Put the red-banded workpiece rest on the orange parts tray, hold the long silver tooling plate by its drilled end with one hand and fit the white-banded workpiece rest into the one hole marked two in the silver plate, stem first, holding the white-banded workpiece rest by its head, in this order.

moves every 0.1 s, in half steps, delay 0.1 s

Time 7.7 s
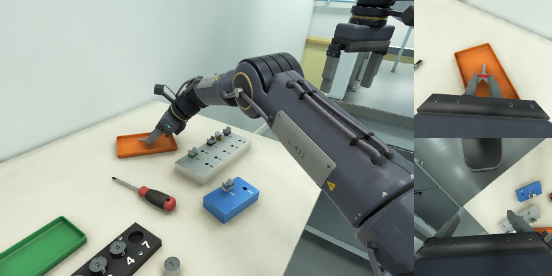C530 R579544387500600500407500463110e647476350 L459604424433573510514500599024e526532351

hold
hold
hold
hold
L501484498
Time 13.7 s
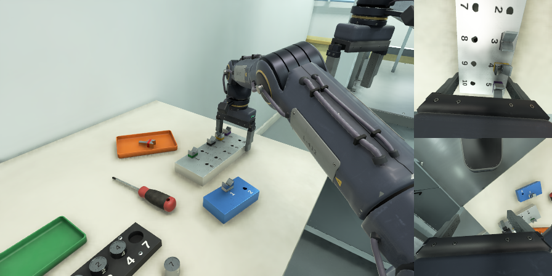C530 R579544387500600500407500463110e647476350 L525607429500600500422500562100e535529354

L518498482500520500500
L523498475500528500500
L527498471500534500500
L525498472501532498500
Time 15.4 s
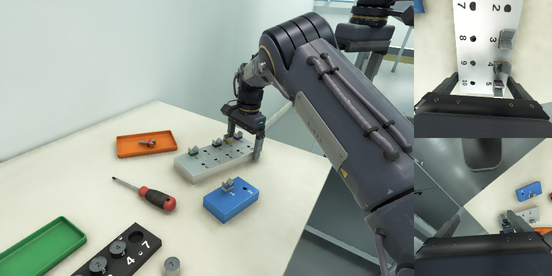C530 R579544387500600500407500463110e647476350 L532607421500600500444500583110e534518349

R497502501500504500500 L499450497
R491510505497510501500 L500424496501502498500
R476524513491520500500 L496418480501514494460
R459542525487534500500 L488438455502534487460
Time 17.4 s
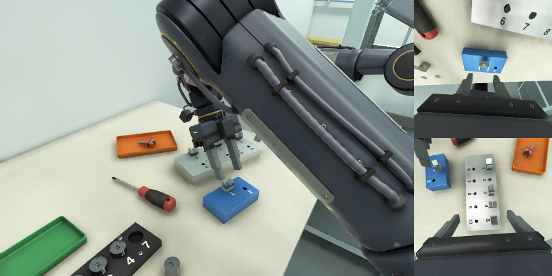C530 R530592420460587471441500581110e608530381 L517590366534587463574500567047e503506317

hold
hold
hold
R505496498
R506496496 L504498500
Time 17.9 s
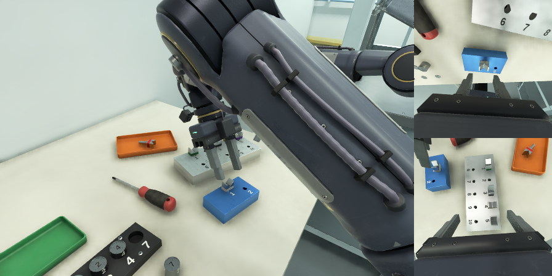C530 R530592420460587470441500581110e608531381 L517590367534587463574500567047e503506317

R506496496
L504498500
R504498497
hold
L503500499
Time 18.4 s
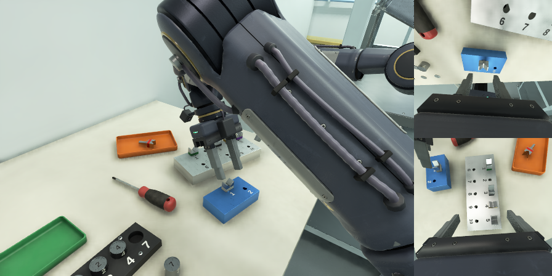C530 R531591420460587470441500581110e608530381 L517590367534587463574500567047e503506317

R504506497 L501508498e494512504
R502516496 L500520500e490518506
R502538496 L500532500
R504554497500502500500 L502540501
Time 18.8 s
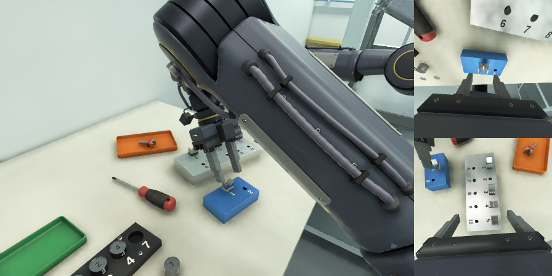C530 R530594420460587470441500581110e608530381 L517593367534587463574500567047e502508317

R505556498 L503536499
R504548497 L502526496
R502536496 L501514498
R501522498
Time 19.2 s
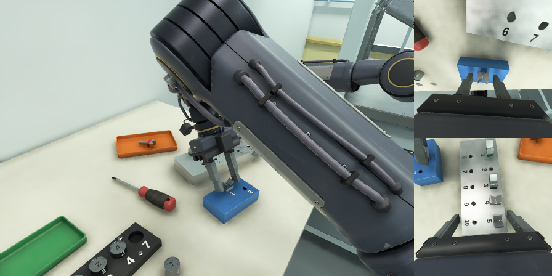C530 R531605420460587471442500581110e608534382 L517600367534587463574500567047e501511319

R503512499
L503498499
hold
R504496497502500501487 L503498499500502500460
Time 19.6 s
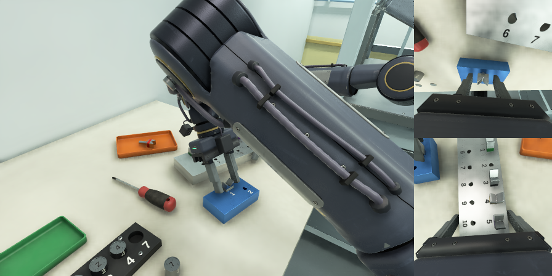C530 R531608420460587471442500581110e608537383 L517600367534587463574500567047e501512320

L503498499500502500460
L503498499500500500460
hold
L501498498500500500460
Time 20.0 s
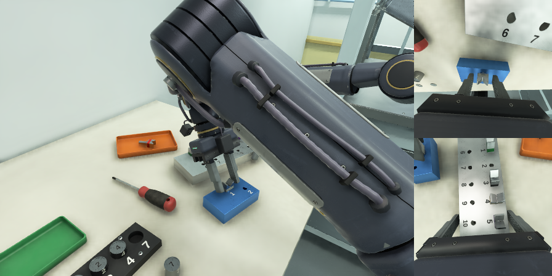C530 R531607420459587471442500581102e608535383 L517600367534587463574500567036e501512320

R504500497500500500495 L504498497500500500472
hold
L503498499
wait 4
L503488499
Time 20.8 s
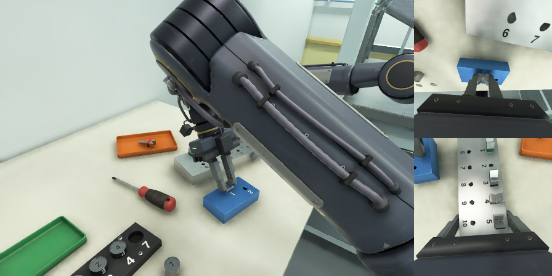C530 R531607420459587471442500581100e608536383 L517600367534586463574500567024e501512320

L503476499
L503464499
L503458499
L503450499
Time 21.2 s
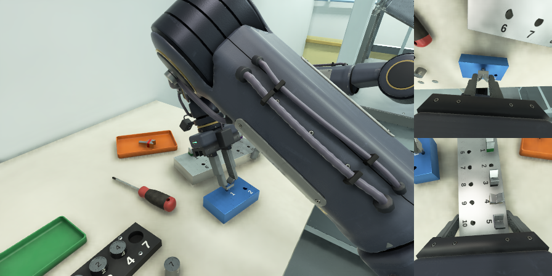C530 R531607420459587471442500581100e608536383 L517595367534587463574500567026e501510319

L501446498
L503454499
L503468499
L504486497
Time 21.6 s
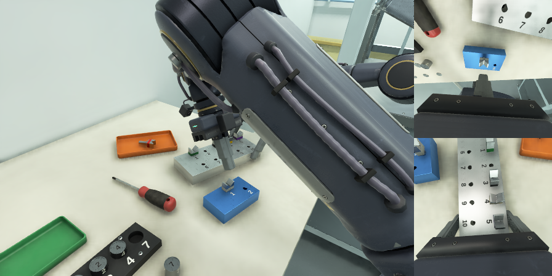C530 R531607420459587471442500581100e608536383 L517586367534587463574500567000e503506316

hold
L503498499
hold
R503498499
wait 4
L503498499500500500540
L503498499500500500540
